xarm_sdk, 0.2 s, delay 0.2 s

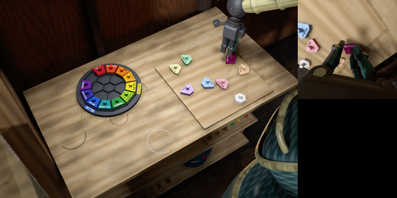R 664 -506 94, 1 1 -100, 30 -96 0, 28. Base. Camera 37 391 1188, 47 -34 -81, -63 -78 -4
arm.set_servo_cartesian([664.3, -506.3, 93.7, -179.8, -0.4, 17.2])
arm.set_gripper_position(209)
base.move(0.0, 0.0, 0.0)

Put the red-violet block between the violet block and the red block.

arm.set_servo_cartesian([654.2, -526.2, 90.5, -180.3, 0.1, 18.3])
